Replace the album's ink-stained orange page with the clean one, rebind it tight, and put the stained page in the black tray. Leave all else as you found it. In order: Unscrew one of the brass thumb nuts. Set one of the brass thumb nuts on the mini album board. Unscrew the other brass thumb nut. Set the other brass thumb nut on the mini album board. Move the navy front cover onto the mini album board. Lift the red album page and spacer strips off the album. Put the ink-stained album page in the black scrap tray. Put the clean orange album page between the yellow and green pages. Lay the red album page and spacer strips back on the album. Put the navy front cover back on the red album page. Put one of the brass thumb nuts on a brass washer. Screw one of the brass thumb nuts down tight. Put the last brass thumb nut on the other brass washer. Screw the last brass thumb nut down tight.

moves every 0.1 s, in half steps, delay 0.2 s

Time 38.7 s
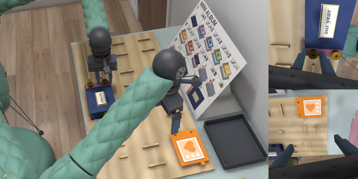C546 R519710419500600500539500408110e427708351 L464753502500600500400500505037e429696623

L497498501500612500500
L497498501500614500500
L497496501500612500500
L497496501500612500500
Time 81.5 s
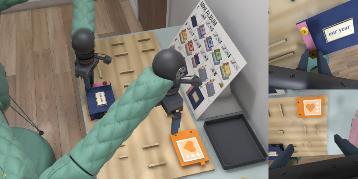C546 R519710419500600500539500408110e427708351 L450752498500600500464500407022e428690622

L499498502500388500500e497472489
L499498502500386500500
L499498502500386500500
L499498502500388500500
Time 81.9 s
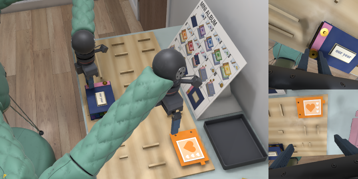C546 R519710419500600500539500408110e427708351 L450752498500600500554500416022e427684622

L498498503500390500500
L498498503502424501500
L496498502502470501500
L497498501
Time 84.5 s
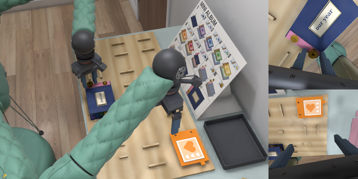C546 R519710419500600500539500408110e427708351 L450752498500600500416500446036e429694622

L497496501500610500500
L497496501499614502500
L497498501500614500500
L497498501500612500500
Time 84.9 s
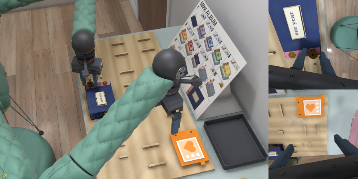C546 R519710419500600500539500408110e427708351 L450752498500600500403500525036e429699623

L497498501500614500500
L497496501500612500500
L497498501500612500500
L497498501500610500500
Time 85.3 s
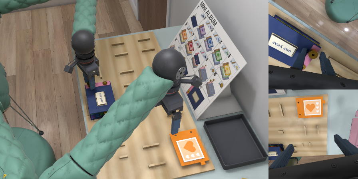C546 R519710419500600500539500408110e427708351 L450752498500600500445500584036e430704622

L499498502500612500500
L497496501500612500500
L497496501500614500500
L497496501500614500500
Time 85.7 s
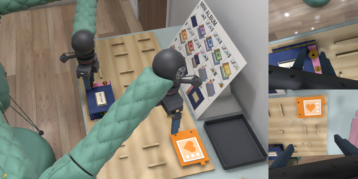C546 R519710419500600500539500408110e427708351 L450752498500600500534500594036e430707622

L497498501500600500500
L497498501500562500500
L497498501500522500500
hold
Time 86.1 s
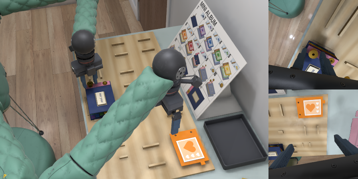C546 R519710419500600500539500408110e427708351 L450752498500600500591500541036e430710622

hold
L497496501500500500464
hold
hold
hold
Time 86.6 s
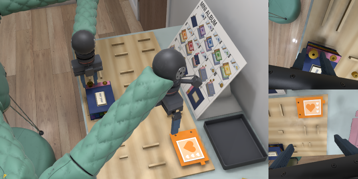C546 R519710419500600500539500408110e427708351 L450752498500600500595500532036e430710622

L499498502500490500500
L499498502500450500500
L497498501500408500500e500490500
L497498501501390498500
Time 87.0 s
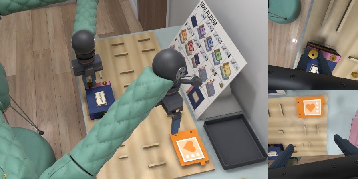C546 R519710419500600500539500408110e427708351 L450752498500600500594500534024e430710622

L497498501501390498500
L497498501500388500500
L497498501500388500500
L497498501500388500500
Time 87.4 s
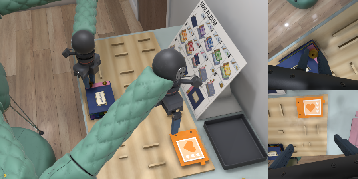C546 R519710419500600500539500408110e427708351 L450752498500600500556500583024e430706622

L497498501500386500500
L497498501501388498500
L497498501501388498500
L497498501500386500500
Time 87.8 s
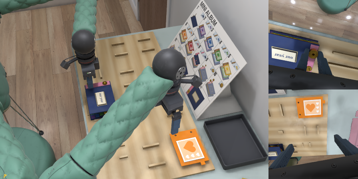C546 R519710419500600500539500408110e427708351 L450752498500600500476500597024e430704623

L497498501500388500500
L497498501500386500500
L497498501500386500500
L497498501500388500500
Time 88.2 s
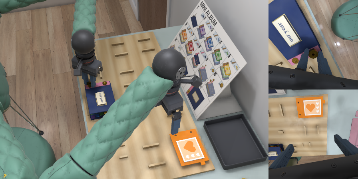C546 R519710419500600500539500408110e427708351 L450752498500600500408500539024e429700623

L497498501500388500500
L497498501500390500500e500478493
L499498502500386500500
L499498502500386500500
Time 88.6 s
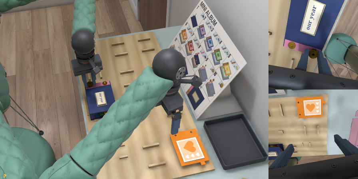C546 R519710419500600500539500408110e427708351 L450752498500600500409500458024e429696623

L499498502500388500500
L499496502500388500500
L499496502500386500500
L497498501500388500500
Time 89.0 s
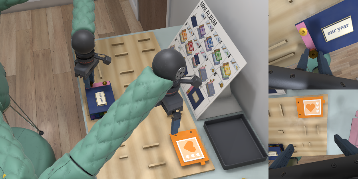C546 R519710419500600500539500408110e427708351 L449752498500600500469500405024e428690622

L497496501500386500500
L497496501500388500500
L497496501500388500500
L497496501500388500500
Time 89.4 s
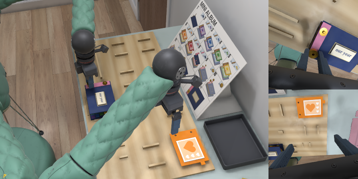C546 R519710419500600500539500408110e427708351 L450752498500600500550500414024e427684622

L497496501500396500500e495468485
L497496501500436500500
hold
hold
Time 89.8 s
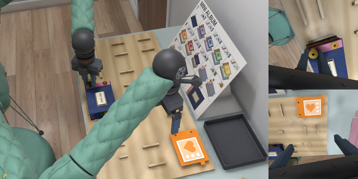C546 R519710419500600500539500408110e427708351 L450752498500600500597500476024e425676621

L499498502500500500514
L499498502500500500513
hold
hold
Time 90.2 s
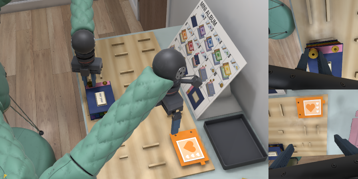C546 R519710419500600500539500408110e427708352 L450752498500600500599500486025e424675620

hold
L497496501500528500500
L497496501500574500500
L497498501500604500500
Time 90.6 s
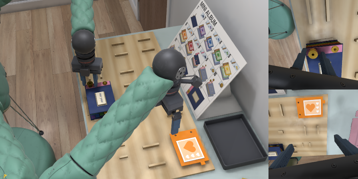C546 R519710419500600500539500408110e427708351 L450752498500600500599500484037e424675620

L497498501500612500500
L497498501501612498500
L497498501498612499500
L497496501498612499500
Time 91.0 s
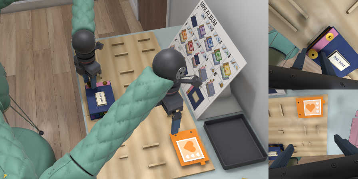C546 R519710419500600500539500408110e427708351 L450752498500600500561500421037e426682621

L496498502500612500500
L497498501500610500500
L497498501500612500500
L497498501500612500500
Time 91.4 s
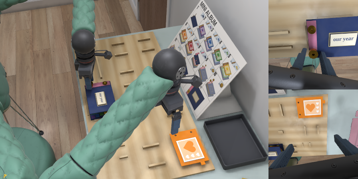C546 R519710419500600500539500408110e427708351 L450752498500600500483500401037e427689622

L497496501498612499500
L497498501498614499500
L497498501500612500500e506522494
L497498501500612500500
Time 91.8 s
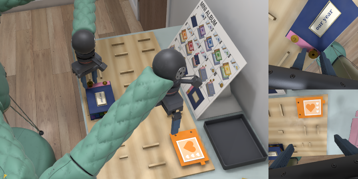C546 R519710419500600500539500408110e427708351 L450752498500600500422500437037e429695623

L497496501500614500500
L497498501500614500500
L497498501500612500500
L497498501500612500500
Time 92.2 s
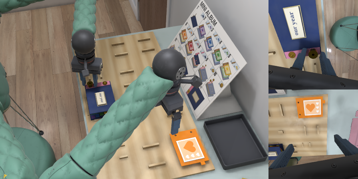C546 R519710419500600500539500408110e427708351 L450752498500600500403500526037e429699623

L497498501498614499500
L497496501498614499500
L499496502500614500500
L497498501500614500500
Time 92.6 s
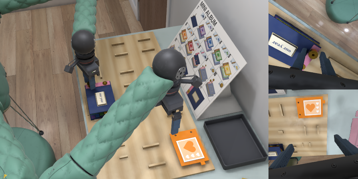C546 R519710419500600500539500408110e427708351 L450752498500600500444500583037e430703623

L497498501500612500500
L497498501500612500500
L497496501500614500500
L497498501500614500500
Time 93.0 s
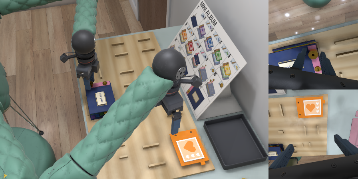C546 R519710419500600500539500408110e427708351 L450752498500600500534500594037e430707622

L497498501501614498500e503512495
L497498501500582500500
L497496501500540500500
hold
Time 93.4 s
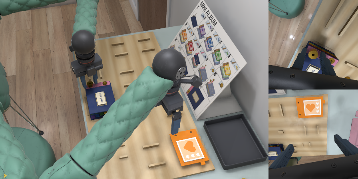C546 R519710419500600500539500408110e427708351 L450752498500600500592500540037e430710622

hold
L497498501500500500463
hold
hold
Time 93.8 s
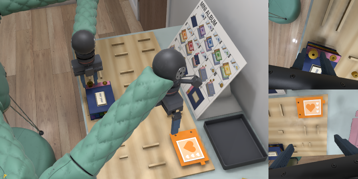C546 R519710419500600500539500408110e427708351 L450752498500600500595500531037e430710622

hold
hold
L497498501498470499500
L497498501498426499500
L497496501500396500500
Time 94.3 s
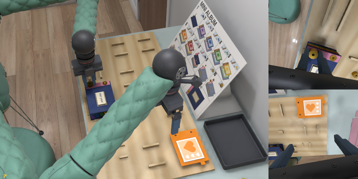C546 R519710419500600500539500408110e427708351 L450752498500600500594500533023e430710622

L497496501500388500500
L497496501500388500500
L499496502500388500500
L499496502500386500500
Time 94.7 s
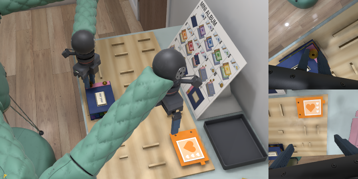C546 R519710419500600500539500408110e427708351 L450752498500600500547500588022e430708622

L497496501500390500500
L497496501500388500500
L497496501500386500500e500482496
L497496501500388500500
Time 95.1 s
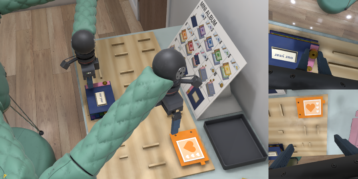C546 R519710419500600500539500408110e427708351 L450752498500600500477500597022e430705622

L497496501500388500500
L497496501500386500500
L499496502500386500500
L499496502500386500500
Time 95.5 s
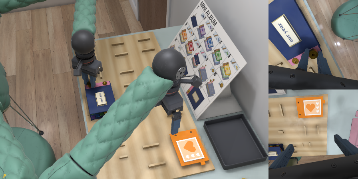C546 R519710419500600500539500408110e427708351 L450752498500600500408500539022e429701623

L497496501500386500500
L497496501500386500500
L497496501500386500500
L497496501500388500500
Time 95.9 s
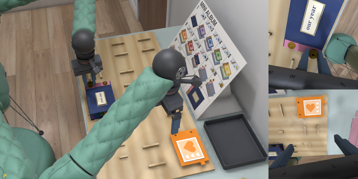C546 R519710419500600500539500408110e427708351 L450752498500600500409500458022e429697623

L497496501500388500500e499476490
L496496502500386500500
L496496502500388500500
L499496502500388500500
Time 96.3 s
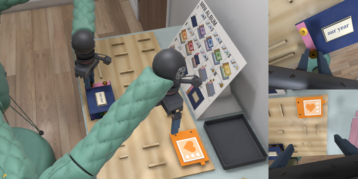C546 R519710419500600500539500408110e427708351 L450752498500600500460500408022e428691622

L499496502500386500500
L497496501500386500500
L497496501500388500500
L497496501500386500500
